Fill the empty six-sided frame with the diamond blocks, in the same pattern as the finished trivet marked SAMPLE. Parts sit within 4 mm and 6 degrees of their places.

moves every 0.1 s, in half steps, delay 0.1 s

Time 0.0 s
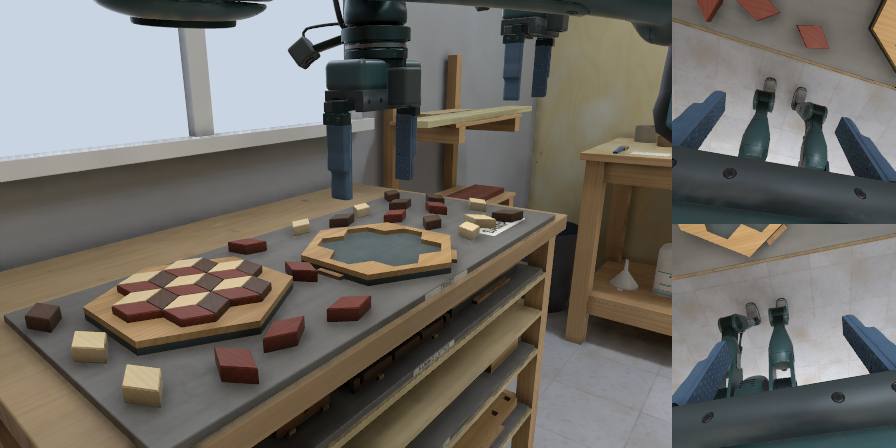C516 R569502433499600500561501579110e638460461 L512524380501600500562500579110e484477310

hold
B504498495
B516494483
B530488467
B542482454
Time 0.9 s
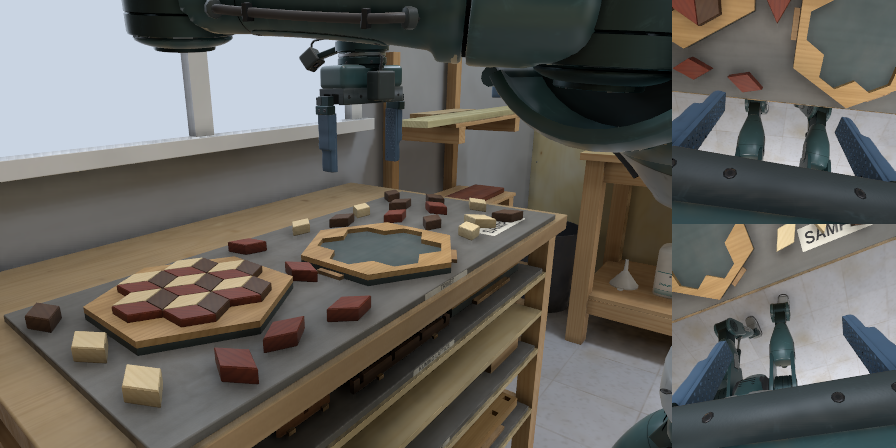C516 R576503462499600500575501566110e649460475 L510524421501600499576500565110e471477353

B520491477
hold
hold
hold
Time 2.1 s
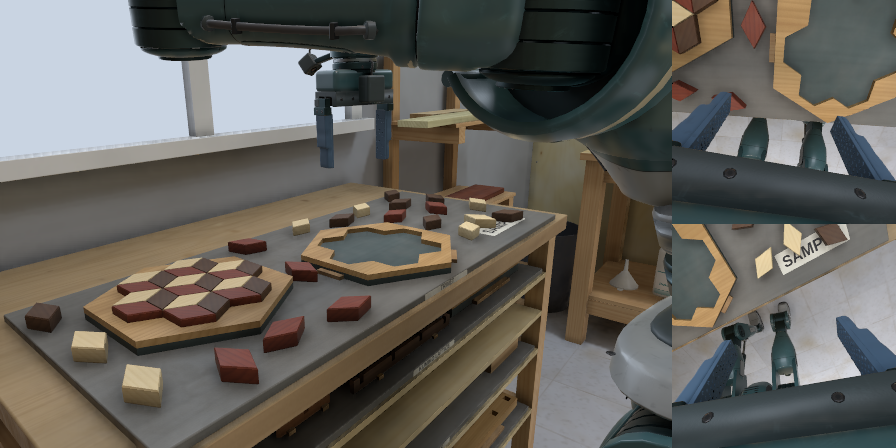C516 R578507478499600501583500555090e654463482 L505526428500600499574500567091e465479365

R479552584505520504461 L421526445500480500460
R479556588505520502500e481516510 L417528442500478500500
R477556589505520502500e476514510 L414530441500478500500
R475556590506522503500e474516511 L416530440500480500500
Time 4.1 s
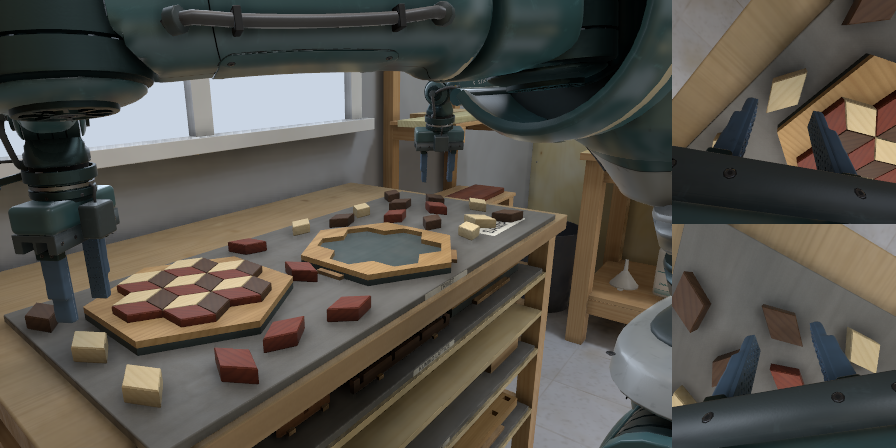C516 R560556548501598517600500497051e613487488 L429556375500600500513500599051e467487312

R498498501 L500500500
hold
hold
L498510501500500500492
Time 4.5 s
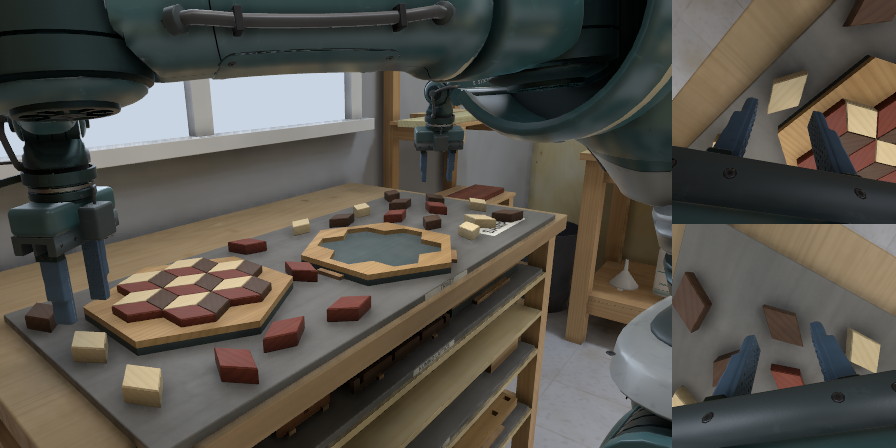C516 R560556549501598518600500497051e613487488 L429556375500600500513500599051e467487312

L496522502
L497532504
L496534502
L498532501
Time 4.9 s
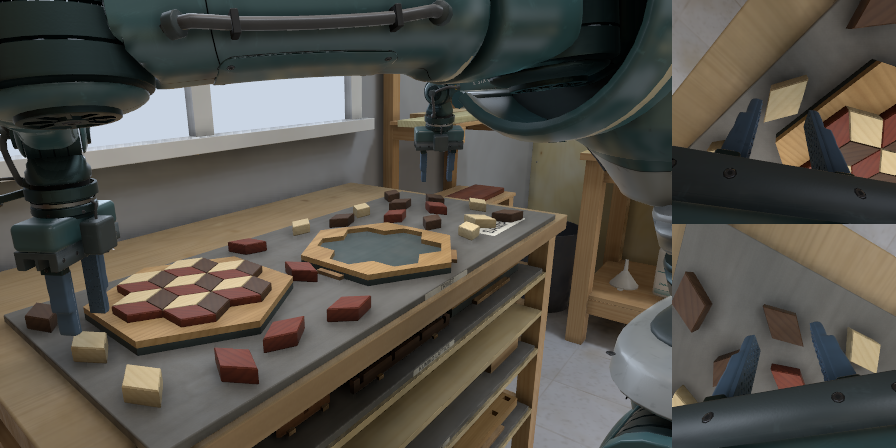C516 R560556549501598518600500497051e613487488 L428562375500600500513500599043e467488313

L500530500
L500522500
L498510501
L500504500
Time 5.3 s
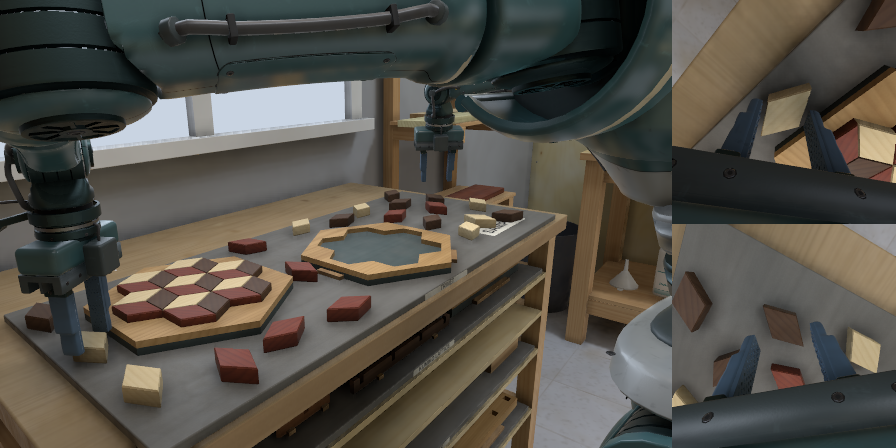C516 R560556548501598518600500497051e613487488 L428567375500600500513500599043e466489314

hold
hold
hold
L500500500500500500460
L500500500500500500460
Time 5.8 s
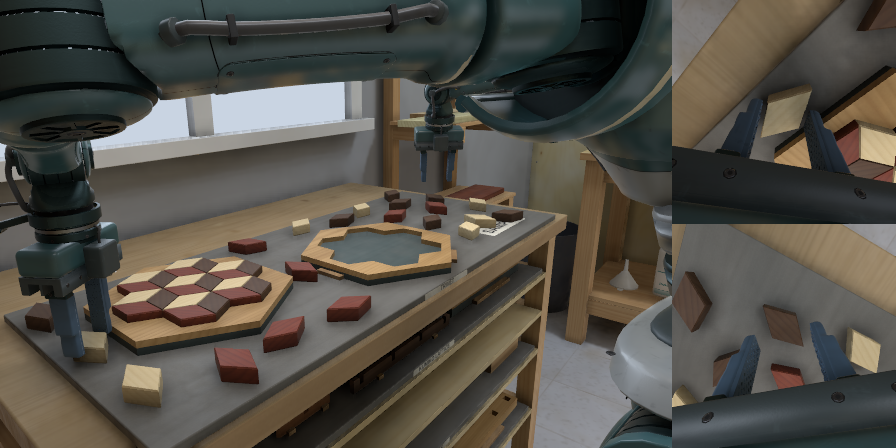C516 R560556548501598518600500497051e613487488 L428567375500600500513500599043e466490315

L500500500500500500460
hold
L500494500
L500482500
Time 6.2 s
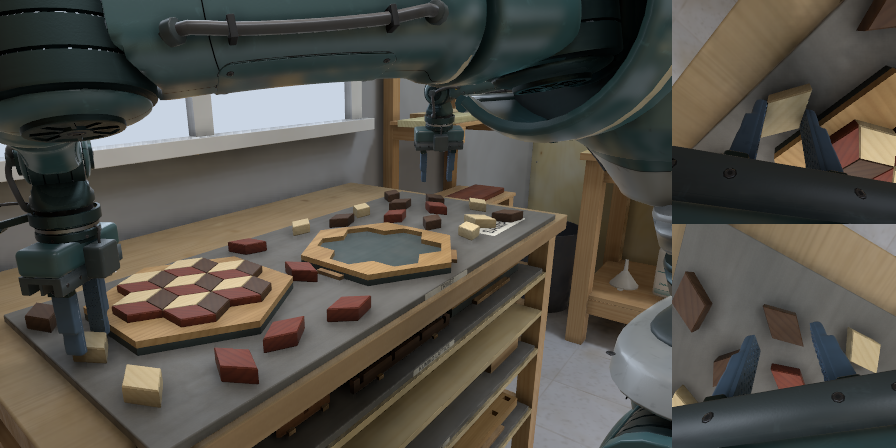C516 R560556548501598518600500497051e613487488 L428567375500600500513500599035e466490315

L505466504500504500500
L512456514500512500500
L523454531498522501500
L538456550498530501500
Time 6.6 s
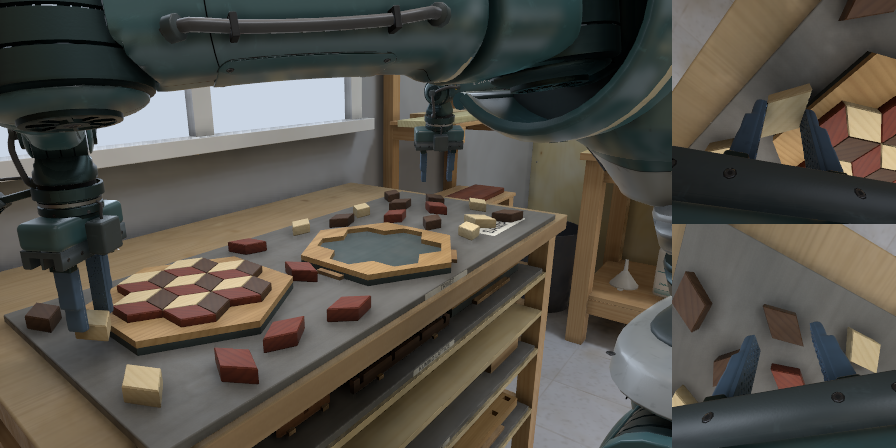C516 R560556548501598518600500497051e613487488 L431558379500600500522500598035e466488314

L553464569500534500500
L564474582499536498500
L568486586499536498500e484498559
L569494588500538500500e485496565
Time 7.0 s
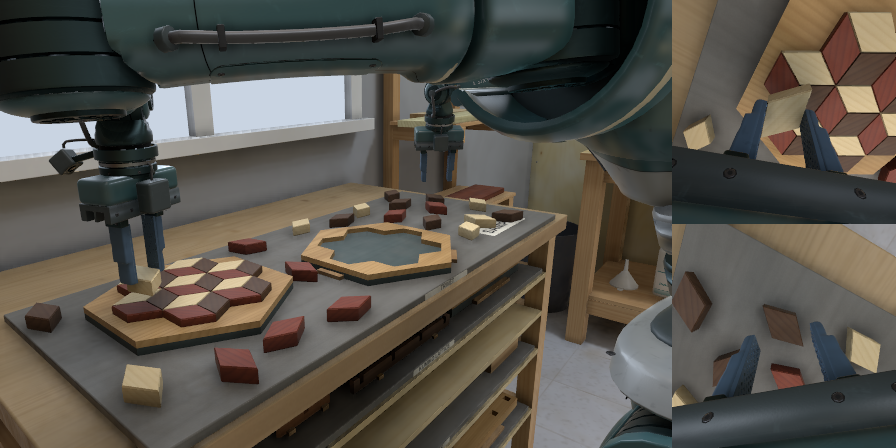C516 R560556548501598518600500497051e613487488 L442553393500600500544500590035e464488320

L569500588500536500500
L569500588500536500500
L569500588500536500500
L569502588502536499500
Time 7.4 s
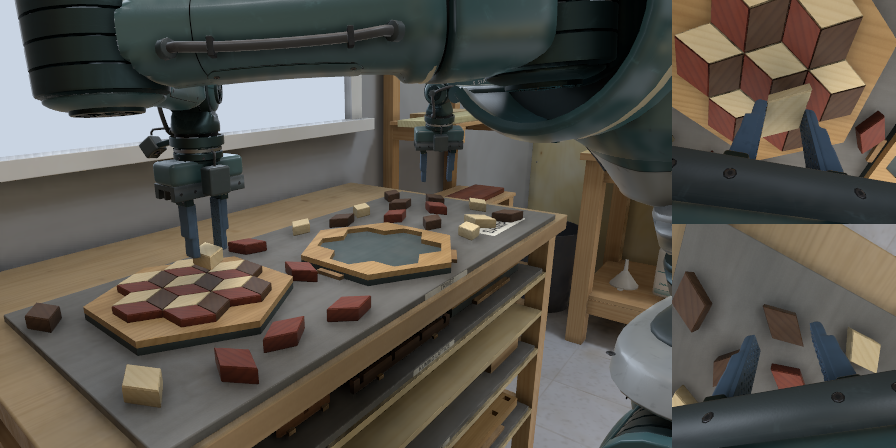C516 R560556548501598518600500497051e613487488 L459552415500600499570501572035e461489341

L567500589502536499500e505500590
L567500589500536500500
L569500588500536500500
L569502588500536500500
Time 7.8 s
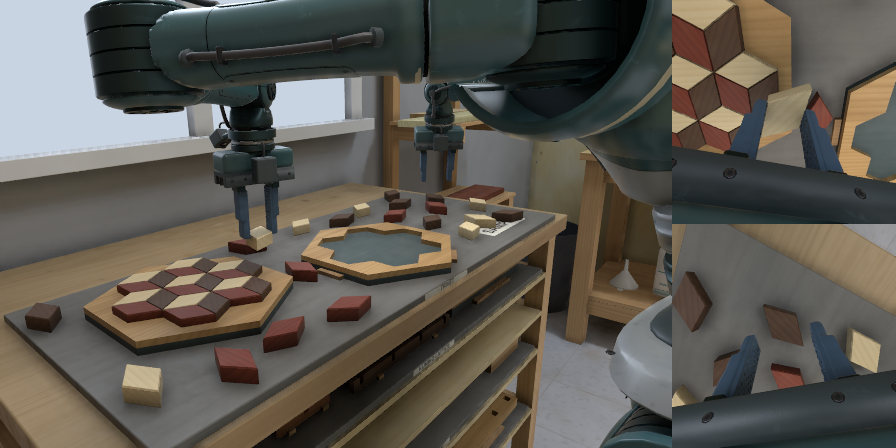C516 R560556549501598518600500497051e613487488 L474553434500600499587500550035e463490361

L569500588500538500500
L569500588502538499500e538498593
L568500586502536499500
L568500586501536502500
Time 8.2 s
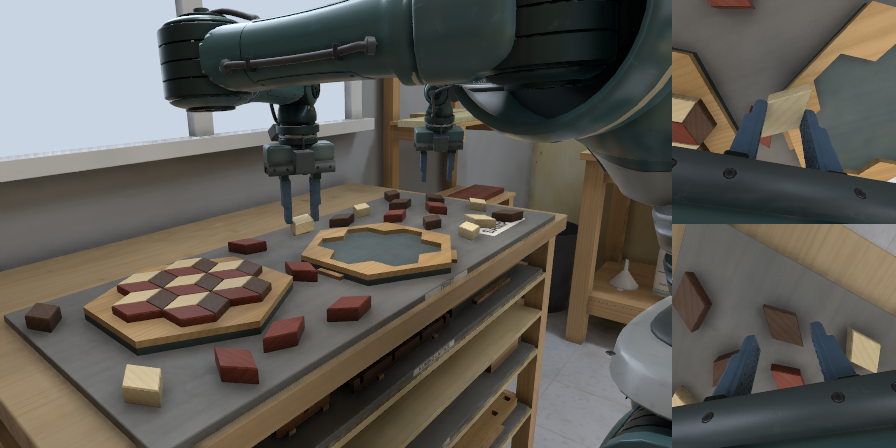C516 R560556549501598518600500497051e613487488 L487553451500600499596500527035e469490376

R500500500 L566504587501536502500
L565506583502536499500
L556510572502534499500
L546512557500532500500
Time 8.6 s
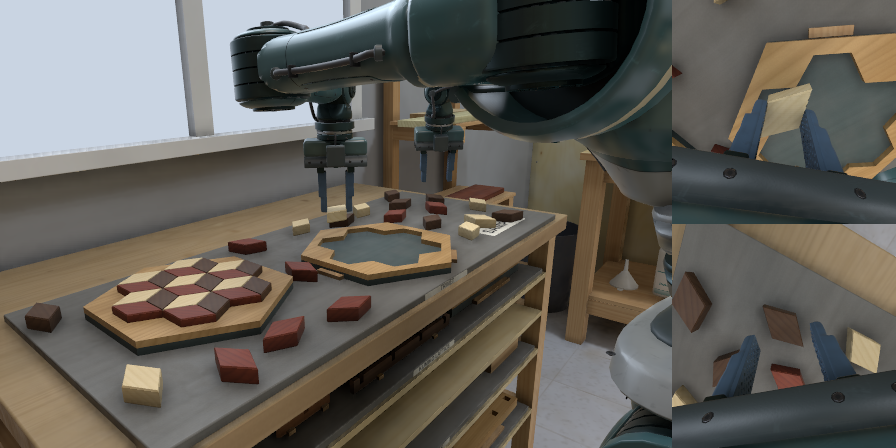C516 R560556549501598518600500497051e613487488 L503554471500600499600500496035e486492399

L533512541501526502500
L519512526503518501500
L507510512502510499500
L502504504500504500500
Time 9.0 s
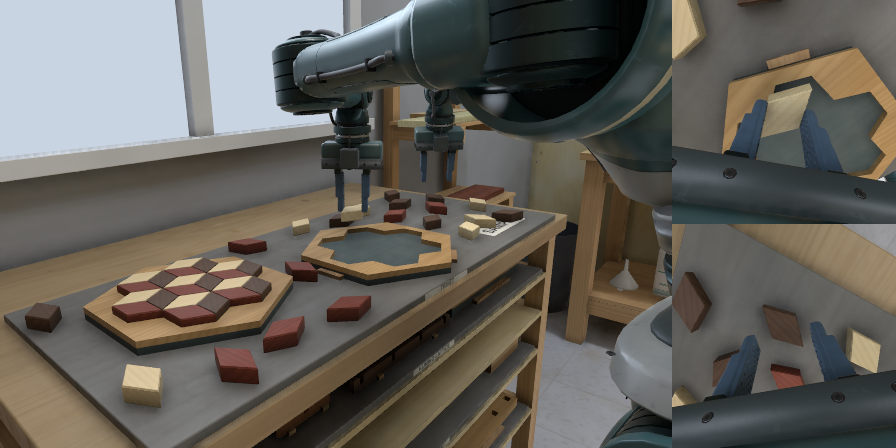C516 R560556549501598518600500497051e613487488 L508557478500600500598500482035e494494405

hold
hold
hold
hold
R500510500 L503504496501500497500
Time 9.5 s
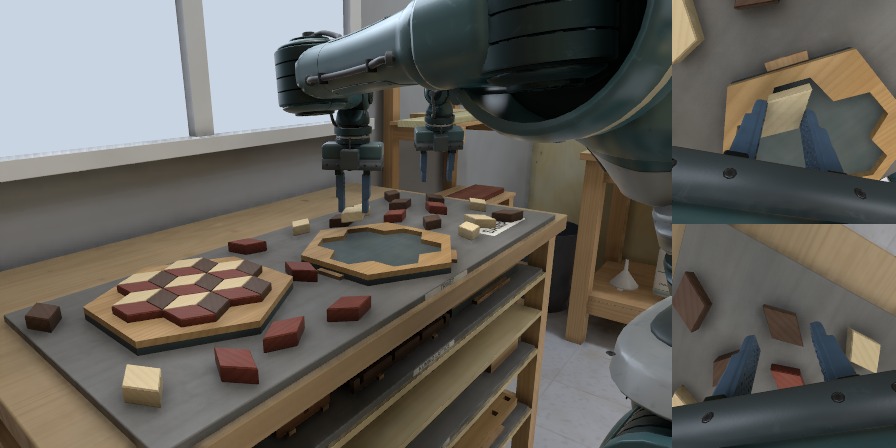C516 R560556548501598518600500497051e613487488 L508557478500600500598500481035e494494405

R497522499500498500500 L506506494
R497530499 L507510496e497496499
R497534499498498501500 L502514499
R500532500 L500518500
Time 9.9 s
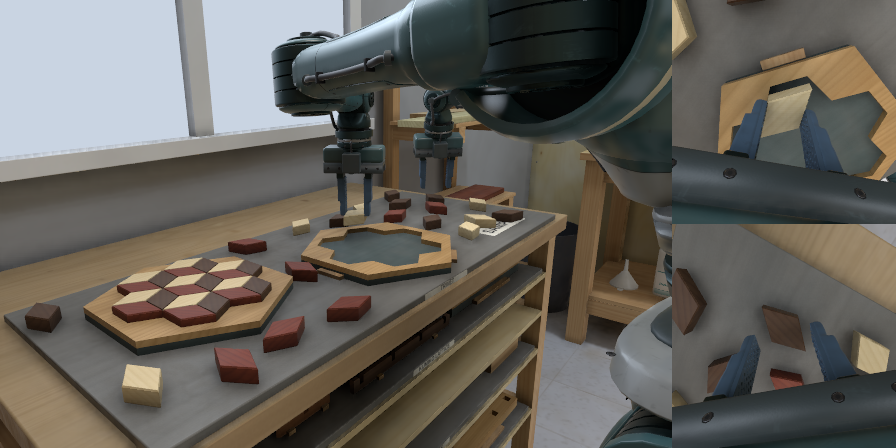C516 R559561548501598517600500498051e612489487 L509558477501600500598499481035e493494404

R500528500501498502500 L500522500
R500518500 L500522500
R500512500 L500520500
L500516500
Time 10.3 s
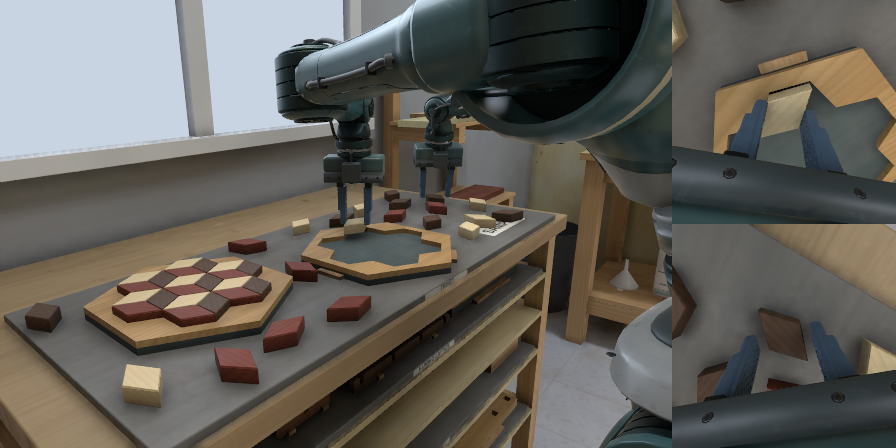C516 R559566548499598517600501500051e611493487 L509563477501600500598499481035e494496404

L500512500
hold
R500500500
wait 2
R500500500500500500460 L498500501500500500510
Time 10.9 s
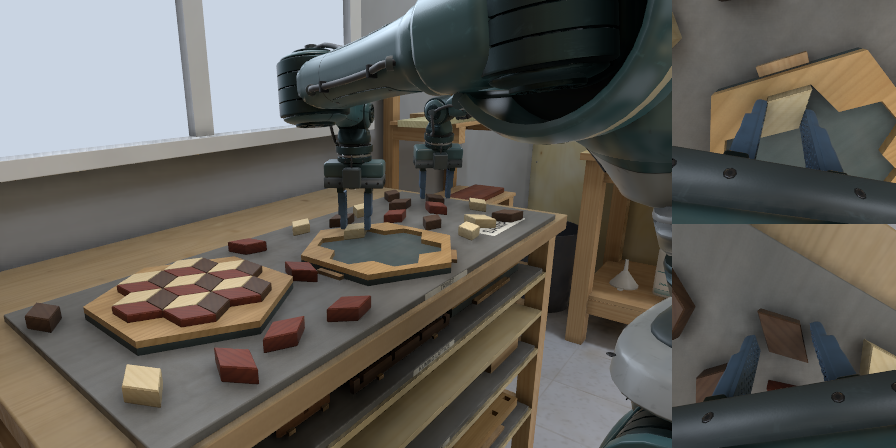C516 R559567548499598517600501500051e611493487 L509565477501600500598499481035e494497405

R500500500500500500460 L498500501500500500506
R500500500500500500460
R500500500500500500462
hold
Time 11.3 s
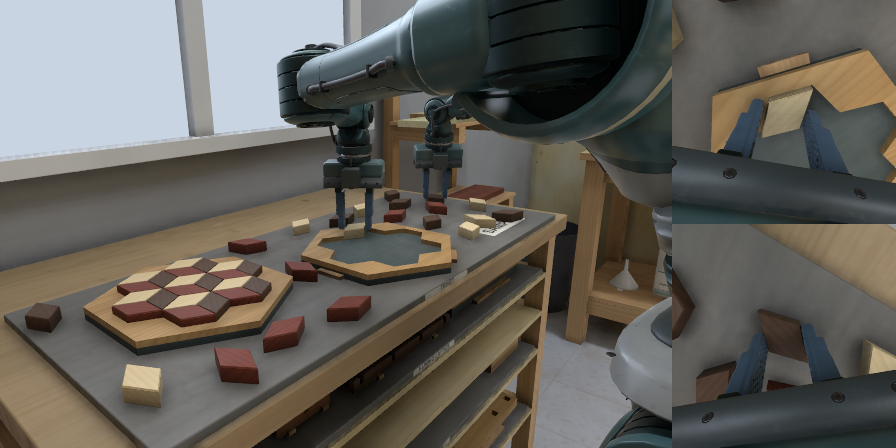C516 R559567548499598517600501500035e611493487 L509565477501600500598499481041e494497405

hold
R500498500 L500498500
R500488500 L500488500
R499476498 L501478497
R494462489500502500500 L501468488500502500500
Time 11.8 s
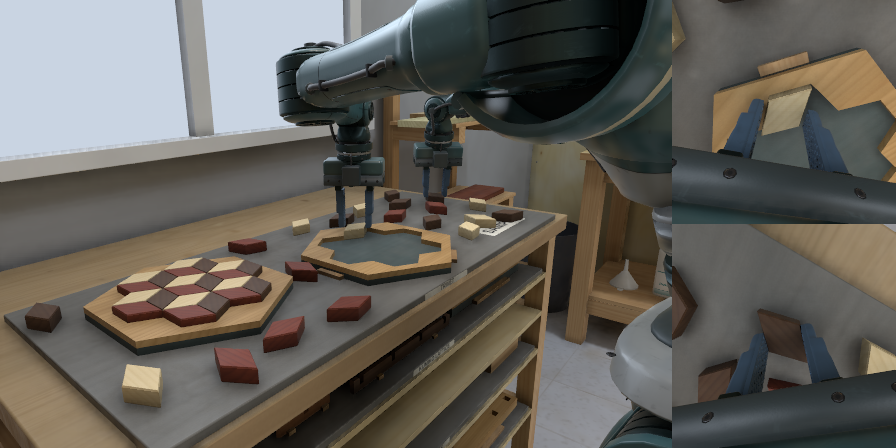C516 R559565548499598517600501500034e611492487 L509563477501600500598499481041e494497405

R489454479499504498500e511460503 L498462474500504500510
R477452460499504498500e511456503 L495460448500506500500
R465458442500504500500 L495464426500508500500
R456470426500506500500 L493474406500510500500
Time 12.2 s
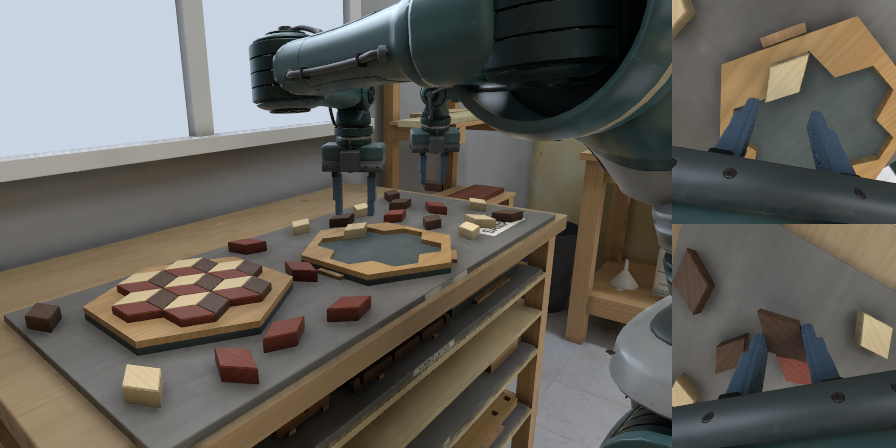C516 R554554540500598518600500497034e615483488 L508554467500600500597500477051e483491396

R451482417499506498500 L492484396500510500500
R449492412499506498500 L492494391500508500500
R449498412500506500500 L491498389498508501500
R451500415500506500500 L493502388497508499500e457494414
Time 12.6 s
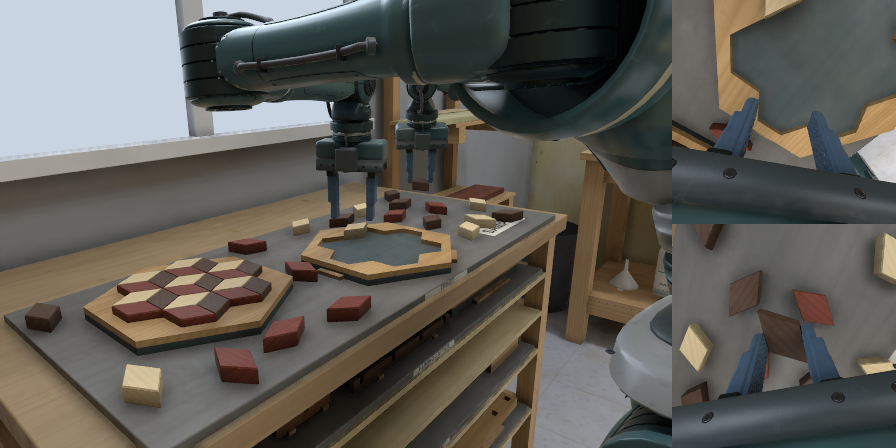C516 R545552523502598517600500492034e613480488 L507552446500600501596500471051e472490382

R449500416500506500500 L493504388497508499500e463494413
R448500414500506500500 L491504389497510499500e468494410
R450500414500504500500 L492506391497510499500
R450500414500504500500 L492506396500508500500
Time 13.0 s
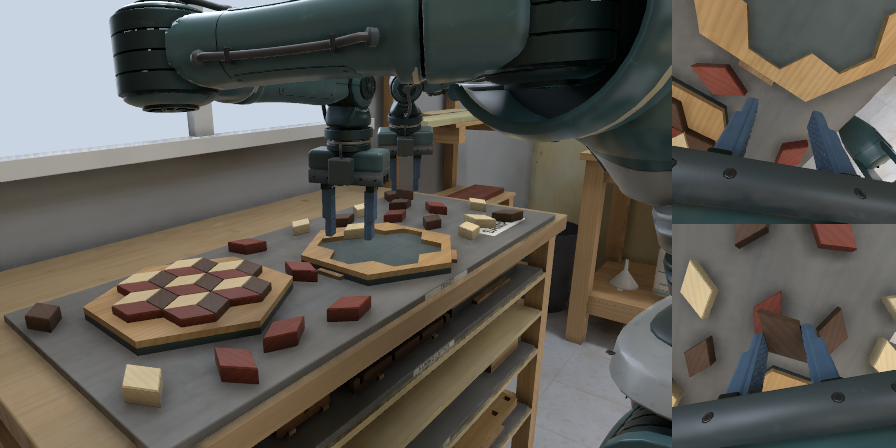C516 R533552504502598518599500488034e606479486 L505552422500600501593500464051e464489363

R450502414500506500500 L493510402500508500500
R450506418499506498500 L494512415498508501500
R453508423498506501500 L495514435497508499500
R462512436498506501500 L498514458497506499500
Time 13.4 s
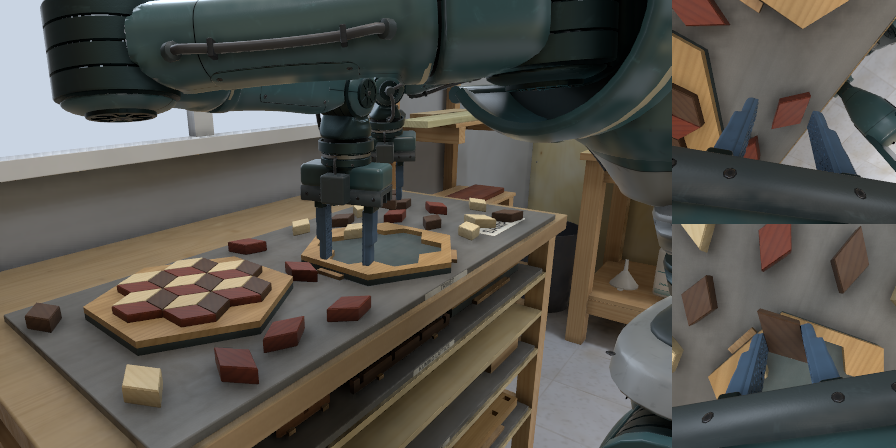C516 R523553486504598517599499484034e595479481 L504554402500600501591501459051e461489343

R471512450500504500500 L499512478
R480512467500502500500 L500508491
R489512483500502500500
hold
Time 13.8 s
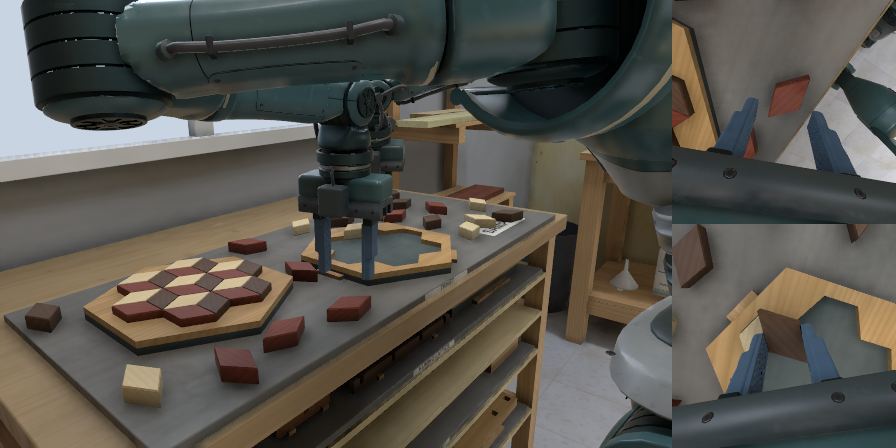C516 R517555476504598517598499481034e588480477 L504556398500600500590500457051e461490337

hold
R500500500
hold
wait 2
R500508496 L502510499500502500500
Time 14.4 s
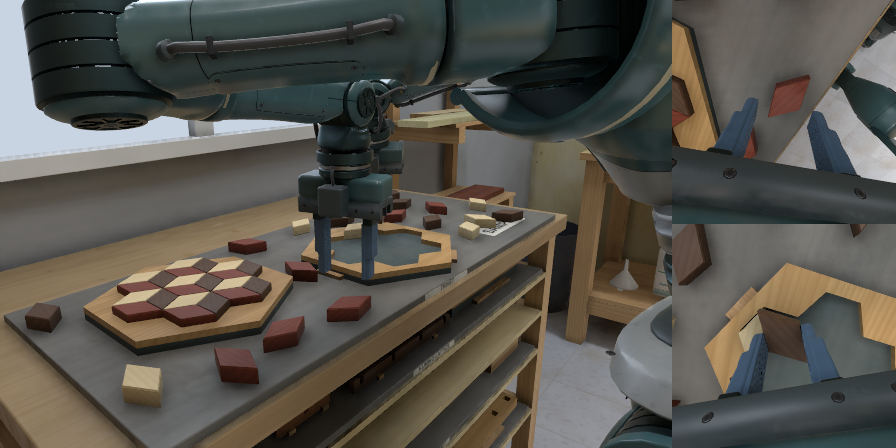C516 R517556475504598517598499481034e587481477 L504556398500600500590500457051e461490337

R500516491501498502500 L505522497500504500500
R499518494 L504530495
R499516498 L503532496500502500500
R498516501 L502532499
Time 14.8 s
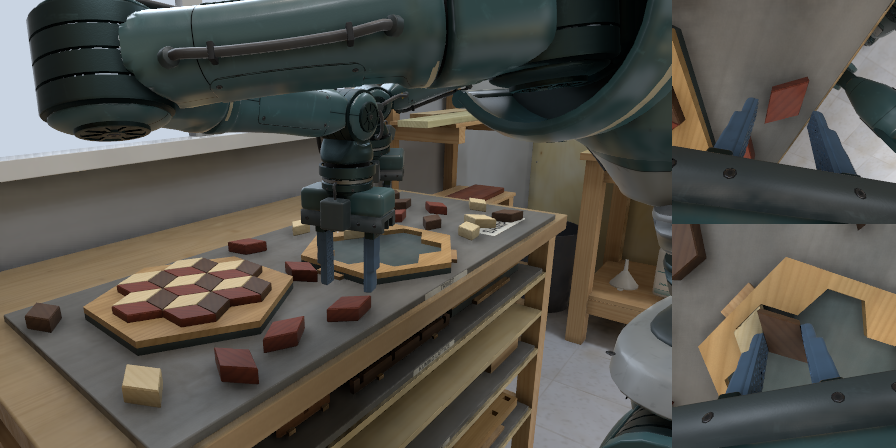C516 R517559474503598517598500482034e587482477 L504561397500600500590500455051e461492337

R499516503 L500530500
R499514503 L500520500
R498508501 L500512500
hold
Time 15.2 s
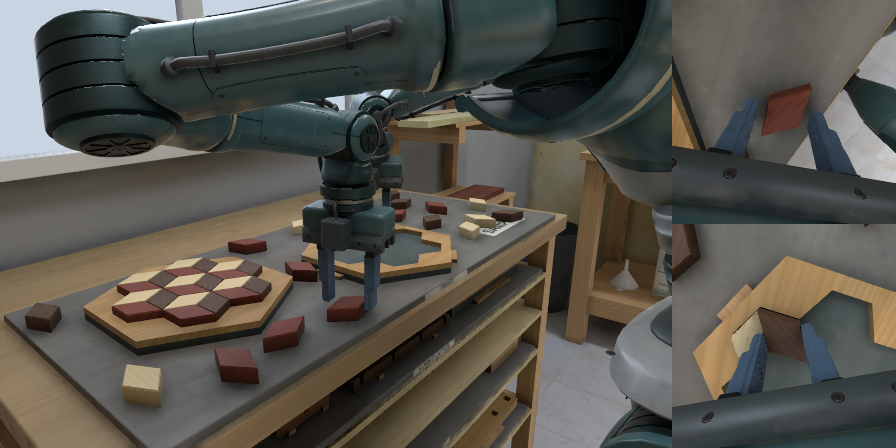C516 R516562475503598517598500481034e586484476 L505567397500600500589500455051e462495338

R500500500
hold
hold
R500500500500500500510 L500500500500500500460
R500500500500500500506 L500500500500500500460
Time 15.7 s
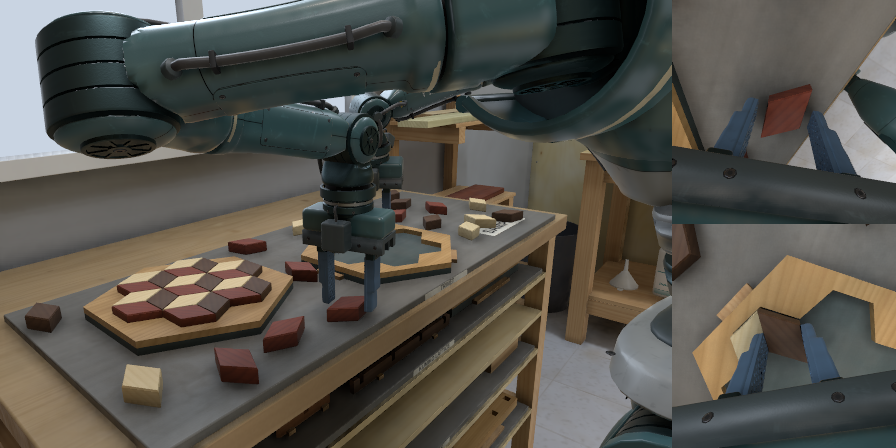C516 R516562475503598517598500481034e586484476 L505567397500600500589500455050e462495338

L500500500500500500460
L500500500500500500464
L500498500
R500492500 L500488500
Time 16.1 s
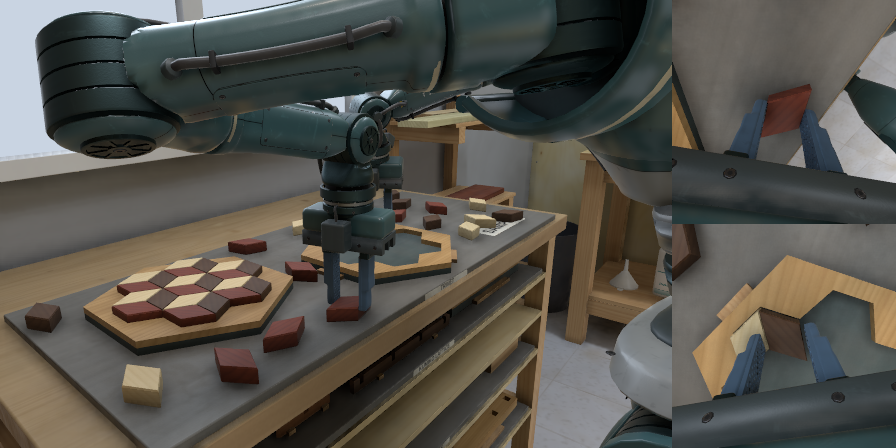C516 R516562475503598517598500481040e586484476 L505567397500600500589500455035e462495338

R501482502 L501474502500502500500e497484499
R508472507498500501500 L503462510500506500500e497476511
R520468517496502502510 L503454523500512500500
R537468532496502500500e542476523 L506454545500518500500
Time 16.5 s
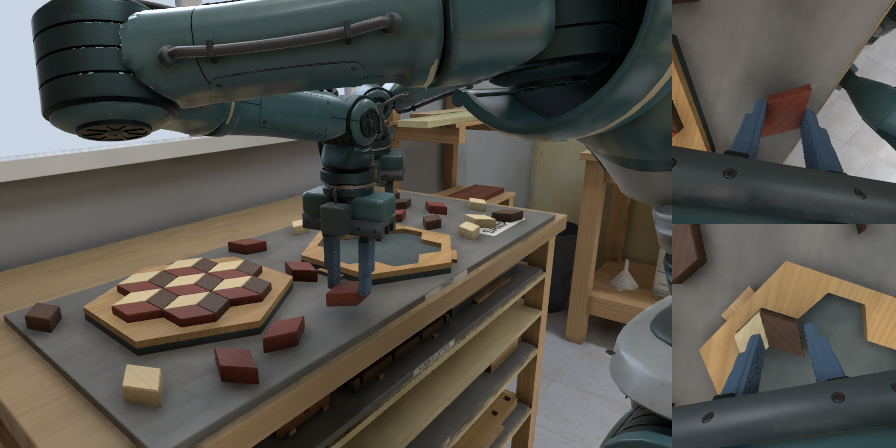C516 R517558476502599517598501481040e587482477 L505561399500600500588500452035e461492338

R554470546496500500500e556476529 L508458566500524500500
R568480559494502501500e574482533 L510470583498526501500
R577488568494502501500 L512480595500526500500
R580494571496502500500 L510490599501526502500
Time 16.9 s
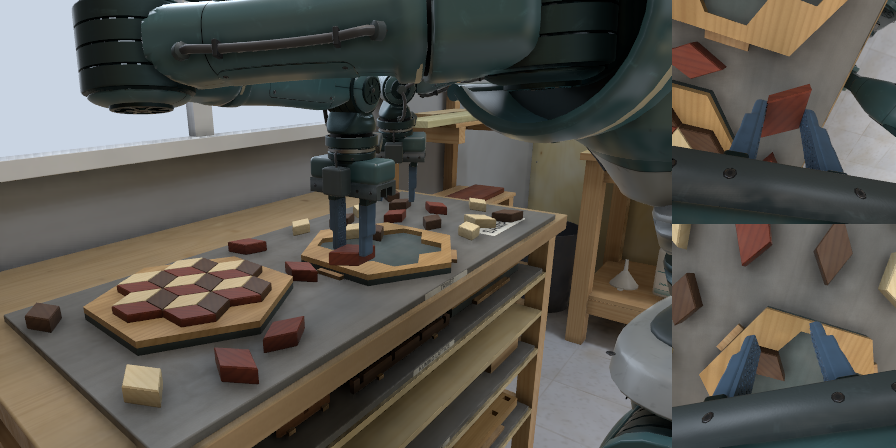C516 R530552487502599513598501480050e600478483 L506553414500600499578499437035e462489352

R579498569496502500500 L510496599503528501500
R579500569494502501500 L511500598502528499500
R578502570494502501500 L511500598500526500500
R579502569494500501500 L510502599501526502500
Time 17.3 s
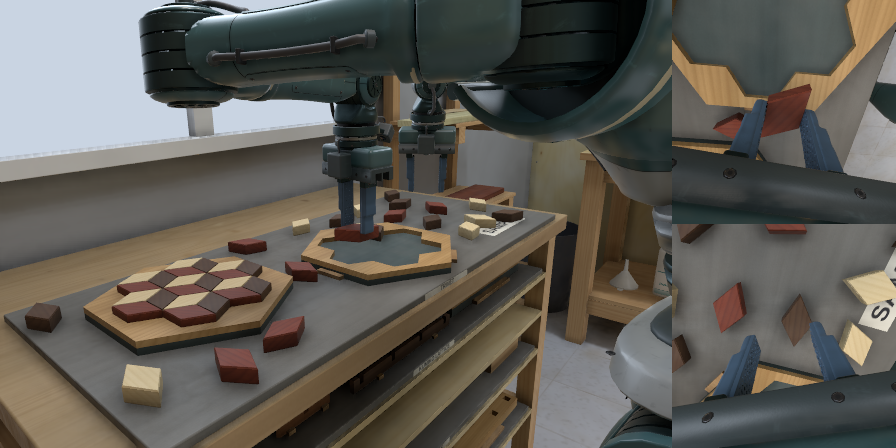C516 R548552503501600509598501479050e618478488 L509552436500600499563499422035e467489371

R579500569494500501500 L510502599503526501500
R578500570496502500500 L509506595502526499500
R577504568496502500500 L508508588502526499500
R576506566496502500500e538500498 L507512573503524501500
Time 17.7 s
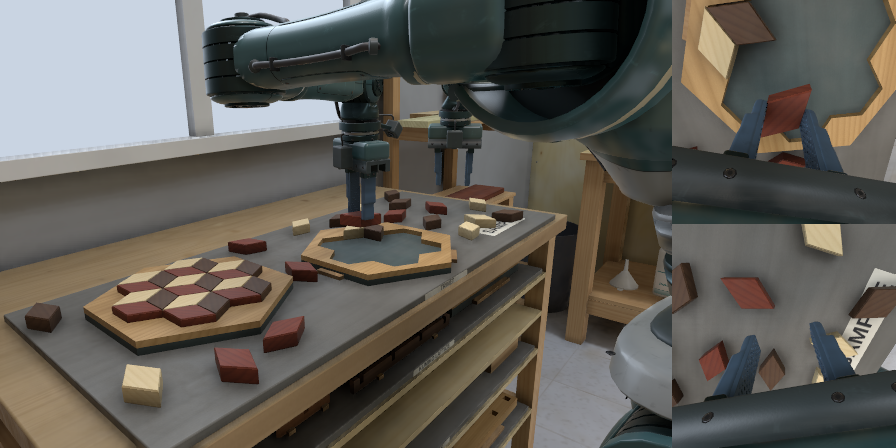C516 R565552518500600505598501478050e632479489 L511553457501600499547499411035e476490388

R571508562496502500500e530502497 L506514558503522501500
R559508552496502500500 L502514538501518502500
R547512541496502500500 L500512521501510502500
R527514526 L499508507
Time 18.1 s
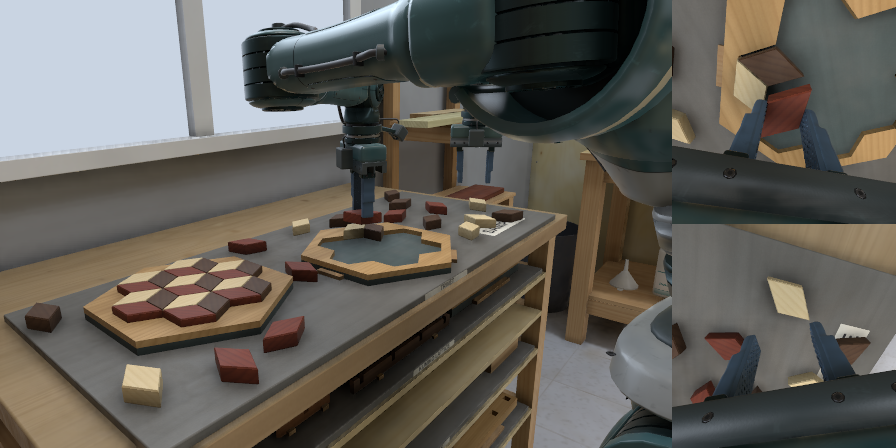C516 R579554531500600501597500477050e640481489 L512555468500600500533500405035e485492398

R516512514498500501500 L501504502500502500500
R507506505 L500500500
hold
hold
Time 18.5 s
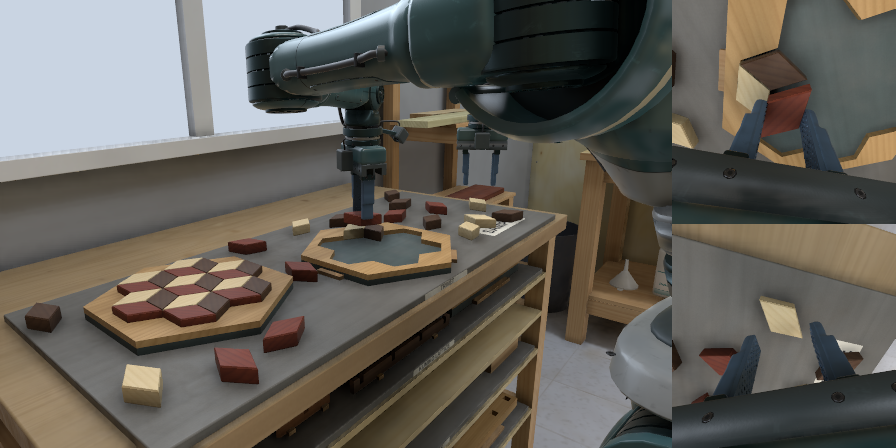C516 R582556534500600500597500477050e641482488 L512556469500600500531500405035e486492399

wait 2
R499510503500498500500 L499510498
R497522504500496500500 L498518496e497504495
R498530501499494498500 L499522498e500502500
R498532501500494500500 L500518500501498497500
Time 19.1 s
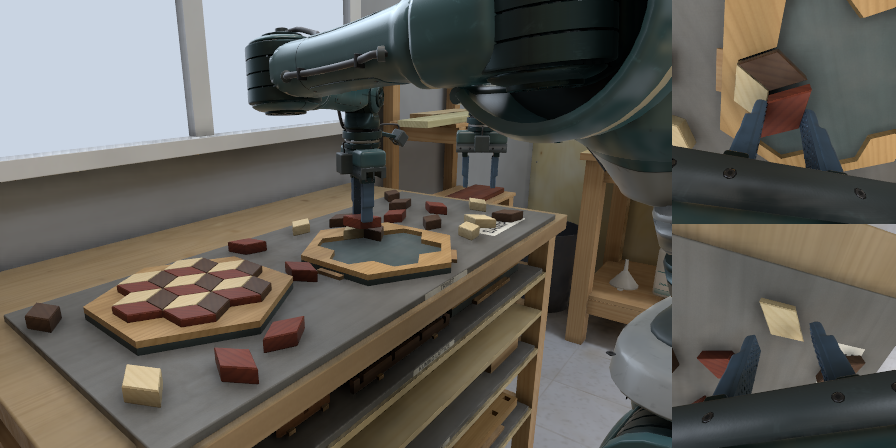C516 R582558534500600500598500478050e640483489 L512558468500600500531500405035e486493398

R498534501 L501516502
R501528502 L501514502500500500500
R501520502 L501514502
R500512500 L501510502
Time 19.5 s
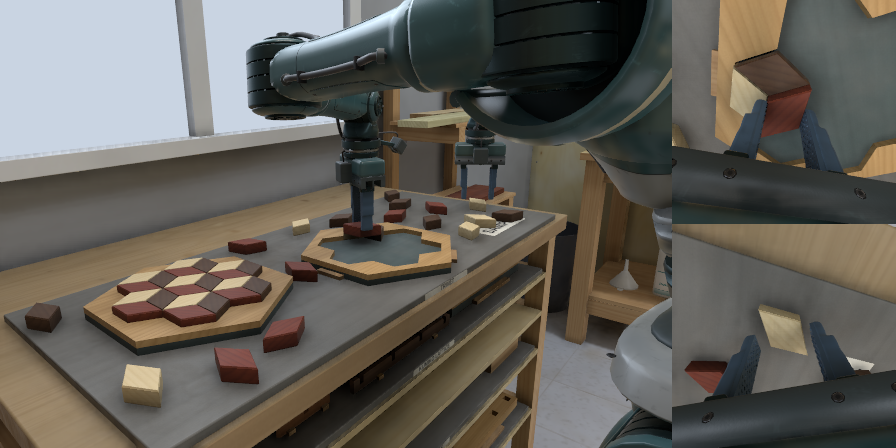C516 R582565534500600500598500481050e638487489 L512562468501600500532500405035e486494399

L500506500
hold
hold
hold
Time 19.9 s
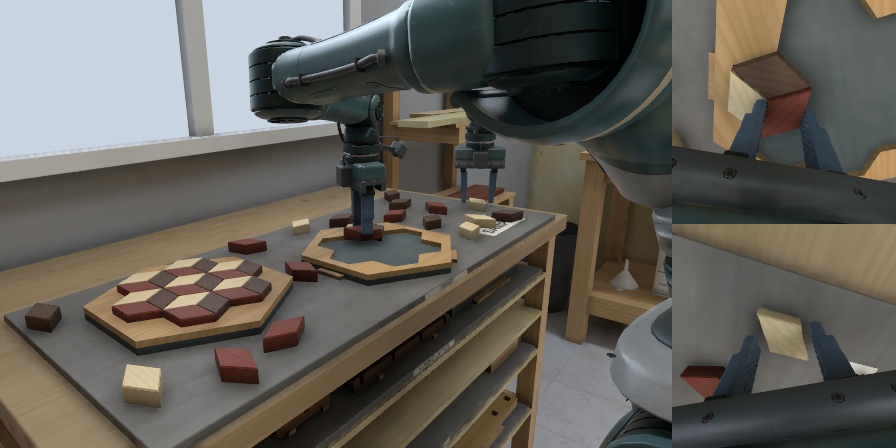C516 R582567534500600500598500481050e638488489 L512563469500600500532500405035e487495399

R501500502500500500460 L500500500500500500510
R500500500500500500460 L500500500500500500506
R500500500500500500460
R500500500500500500463
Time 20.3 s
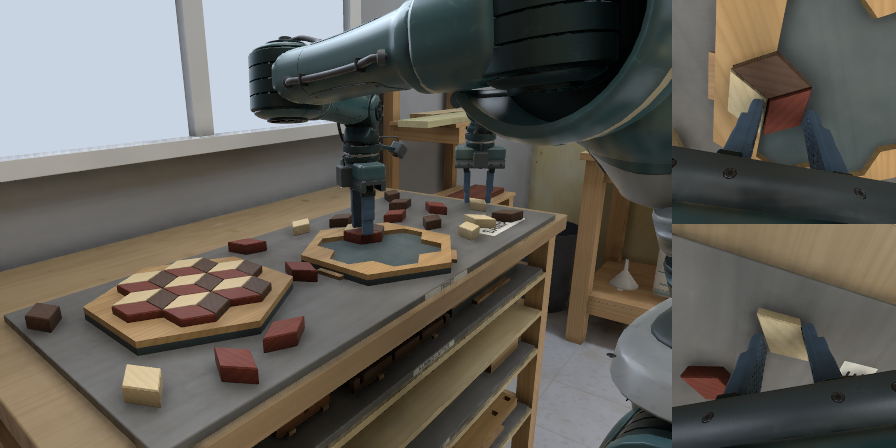C516 R582567534500600500598500481035e638488489 L512563469500600500532500405041e487495399

hold
hold
R500494500 L500494500
R500482500 L500486500
R495468496500504500500 L495476496500496500500
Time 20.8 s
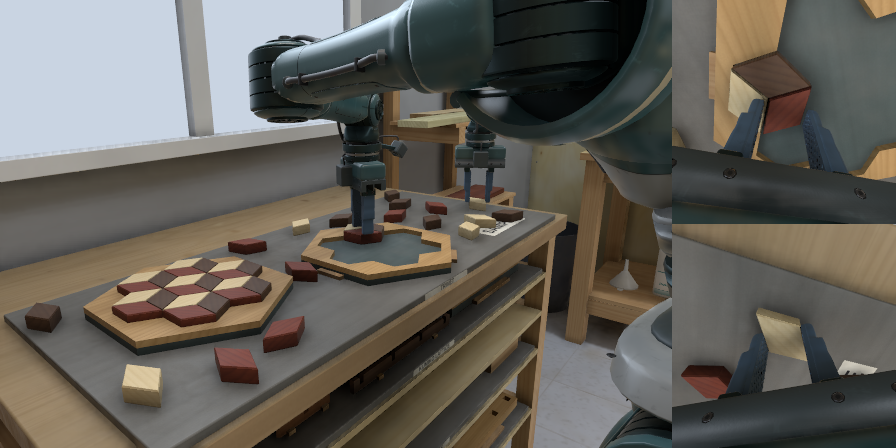C516 R582566534500600500598500481034e638488489 L512563469500600500532500405041e486495399

R489456488500510500500 L488468490500490500500
R477452474499518498500 L469464480500482500510
R461456460499526498500 L451466467500476500500
R445464443502530499500e487472500 L434472456500472500500
